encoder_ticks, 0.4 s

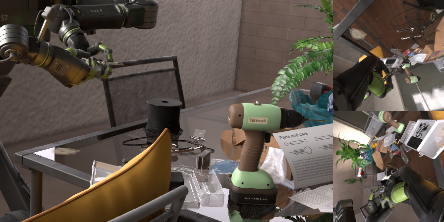R joints 35 39 -28 100 98 -62 74, 469 -70 257, -27 96 -2, 77 21 -60, 13, tips 15 27 124, 15 66 125, 6 43 74, -10 40 66, -21 39 60. L joints 81 16 -96 122 25 -98 -72, 467 8 241, 100 2 3, -4 13 99, 0, tips 17 -35 107, 19 -53 108, 6 -45 62, -10 -43 56, -22 -41 51. Torso joints 366. Camera 1435 -1062 481, -57 78 -24, 80 60 7
2451,2486,1724,3187,3163,1345,2896,13,15,27,124,15,66,125,6,43,74,-10,40,66,-21,39,60,2970,2233,955,3434,2328,930,1234,0,17,-35,107,19,-53,108,6,-45,62,-10,-43,56,-22,-41,51,366

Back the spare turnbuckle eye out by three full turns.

2568,2507,1626,3135,3252,1190,3430,13,15,27,124,15,66,125,6,43,74,-10,40,66,-21,39,60,2970,2233,955,3434,2329,930,1234,0,18,-47,100,22,-42,100,6,-45,62,-11,-43,55,-21,-41,51,366
